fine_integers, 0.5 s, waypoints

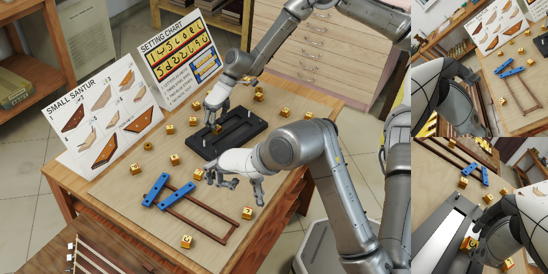R 656 137 896, 0 0 -100, 28 96 0, 27, tips 15 29 134, 26 72 135, 7 72 135, -11 47 60. L 380 557 1154, 0 0 -100, -100 0 0, 104, tips 9 10 133, 26 -112 135, 6 -113 135, -11 -43 72. Base. Camera 163 1063 1843, 36 -62 -70, -86 -50 0
65562,13653,89636,-4389,-31069,-40,2722,1496,2863,13403,2581,7189,13534,721,7221,13536,-1135,4694,6011,38031,55741,115372,22194,-22195,-8,10370,875,1006,13303,2584,-11241,13487,645,-11257,13531,-1077,-4311,7194,0,0,0

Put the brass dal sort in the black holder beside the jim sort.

65566,13691,100426,-4384,-31056,-31,2898,1518,2800,13407,2581,7232,13535,719,7265,13536,-1051,4352,7096,38013,55753,115374,22190,-22190,-3,10370,877,991,13309,2591,-11246,13485,645,-11257,13531,-1079,-4310,7184,-5,8,1
